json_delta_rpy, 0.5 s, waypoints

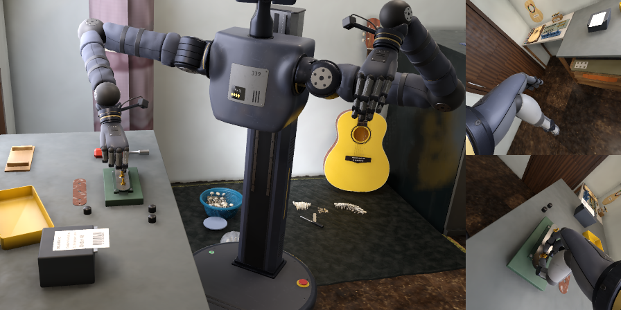R 433 -238 36, 0 0 -100, 67 75 0, 6, tips 17 32 106, 18 62 108, 6 44 74, -10 41 65, -21 39 58. L 374 410 346, 0 0 -100, -100 0 0, 96, tips 15 12 123, 21 -106 124, 4 -106 125, -13 -107 122, -28 -104 102. Camera 1607 669 740, -83 -39 -40, -45 89 6

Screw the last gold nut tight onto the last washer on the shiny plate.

{"right": {"position": {"x": -0.5, "y": 1.5, "z": 0.0}, "rotation": {"roll": 0.0, "pitch": 0.0, "yaw": 40.4}, "thumb": {"thumb_x": 0.1, "thumb_y": -0.3, "thumb_z": 0.4}, "index": {"index_x": -1.0, "index_y": -0.2, "index_z": 0.0}, "middle": {"middle_x": -0.3, "middle_y": 0.2, "middle_z": 0.1}, "ring": {"ring_x": 0.0, "ring_y": -0.2, "ring_z": -0.5}, "little": {"little_x": -0.4, "little_y": 0.1, "little_z": 1.3}}, "left": {"position": {"x": 0.1, "y": 0.2, "z": -0.1}}}
